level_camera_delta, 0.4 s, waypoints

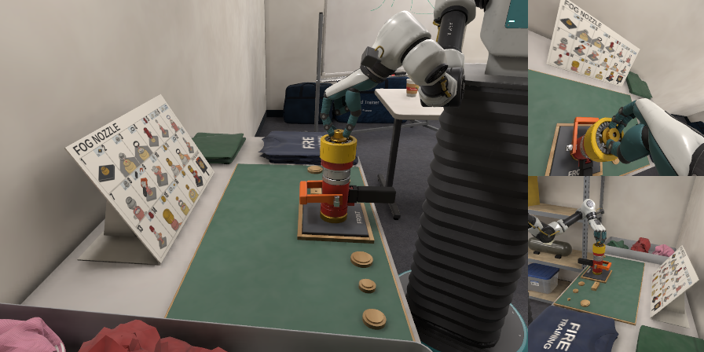R 162 242 760, -1 100 0, -79 -1 61, 16, tips 15 31 124, 24 61 125, 6 63 124, -10 43 56, -22 42 51. Base. Camera 490, -1 42 91, 100 2 0

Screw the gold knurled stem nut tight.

R500499501500495499487t500499500i500501500m500501500r500500500l500500500 B500500500
